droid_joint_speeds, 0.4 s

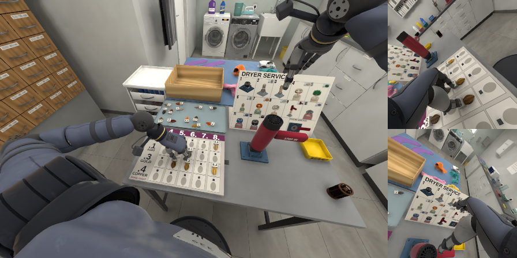R joints 99 18 -68 80 -118 97 -124, 622 -47 341, 0 0 -100, 100 0 0, 96, tips 15 -12 123, 21 106 124, 4 106 125, -13 107 122, -28 104 102. L joints -5 72 -11 134 88 -56 -34, 336 221 43, 2 -5 -100, -31 95 -6, 18, tips 15 -24 126, 15 -71 125, 7 -43 74, -10 -40 66, -22 -39 60. Torso joints 660. Base. Head 27 49. Camera 120 36 549, 58 30 -75, 46 -89 0

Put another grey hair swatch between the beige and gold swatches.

[0.00, 0.00, 0.00, 0.00, 0.00, 0.00, 0.00, 0.00, 0.000, 0.000, 0.000, 0.000, 0.000, 0.000, 0.000, 0.000, 0.000, 0.000, 0.000, 0.000, 0.000, 0.000, 0.000, 0.00, 0.09, 0.13, 0.02, 0.05, 0.03, 0.15, 0.80, -0.001, 0.002, -0.002, 0.000, 0.000, 0.000, 0.000, 0.000, 0.000, 0.000, 0.000, 0.000, 0.000, 0.000, 0.000, 0.002, 0.000, 0.000, 0.000, 0.00, 0.00]
